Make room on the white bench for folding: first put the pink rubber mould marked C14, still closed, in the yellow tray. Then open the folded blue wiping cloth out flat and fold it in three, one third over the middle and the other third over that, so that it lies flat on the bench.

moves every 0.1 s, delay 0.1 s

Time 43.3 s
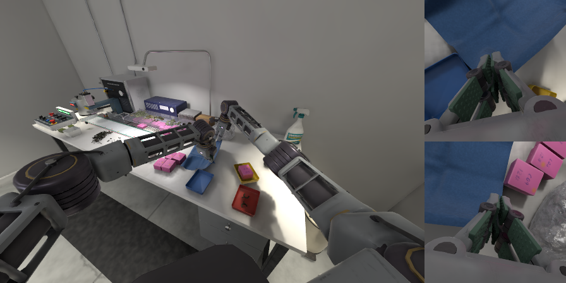C535 R508629442475595519529488595002e561586340 L495629393508592538557464574002e423564300

R530528495496499502500 L530528493502500499500
R527527496496499501500 L527526494502500499500
R523523496497500501500 L523522495
R517518498498500501500 L517517497501500499500
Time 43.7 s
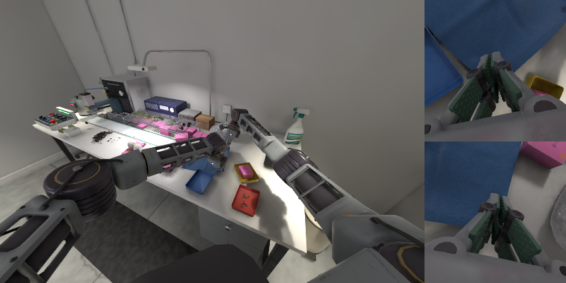C535 R521641439472595513528495596002e568591337 L507640390509591541557461573002e430570300

R512513499498499501510 L511513498501500500509
R506507500 L506507499
R502502501500500499514 L502501501500500500514
R500499502 L501498502
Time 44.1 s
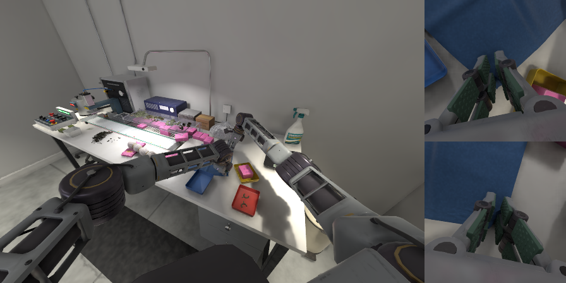C535 R526646438471595511528498596012e570593336 L513645388509590543557460572011e434572300

R500499502 L500499501
hold
hold
R500501501
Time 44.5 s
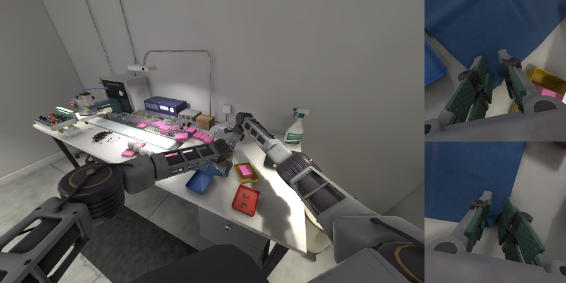C535 R526645438472595511528497596021e570593336 L513644388510590542557460572021e434572300

hold
hold
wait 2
R501492502499501500500e506495501 L501491501500501500500
R501482501499503500500 L501481501501502501500
